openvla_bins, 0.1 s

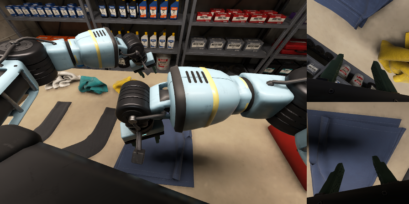R -23 136 405, 8 64 76, -97 23 -10, 61. L -24 -158 653, 27 28 92, -94 30 18, 60. Base. Head 17 49. Camera 1338, 0 -66 -75

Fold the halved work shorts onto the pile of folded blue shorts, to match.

128 128 128 128 128 128 140 128 128 128 128 128 128 139 137 117 134 128 128
